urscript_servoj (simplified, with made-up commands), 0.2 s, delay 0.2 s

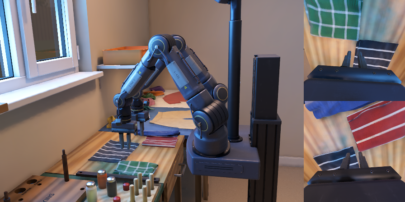R joints -40 48 -31 102 5 42 -64, 451 -83 827, -2 0 -100, -97 23 2, 26. L joints -34 43 -28 104 -1 41 -77, 455 119 834, 1 0 -100, 100 0 1, 20. Torso joints 466. Base. Camera -9 1355 1353, 25 -94 -23, -97 -25 -4
right: servoj([-0.6943, 0.8332, -0.5401, 1.7721, 0.0942, 0.7368, -1.1172])
right: rq_move(195)
left: servoj([-0.5938, 0.7533, -0.4916, 1.8091, -0.0248, 0.7092, -1.3466])
left: rq_move(208)
set_torso([0.466])
set_base([0.000, 0.000, 0.0000])

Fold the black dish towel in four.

right: servoj([-0.7603, 0.8651, -0.6314, 1.7783, 0.1963, 0.7053, -0.9288])
left: servoj([-0.5887, 0.7649, -0.4617, 1.7257, -0.0512, 0.7678, -1.4719])
left: rq_move(201)
set_base([0.000, 0.000, -0.0001])
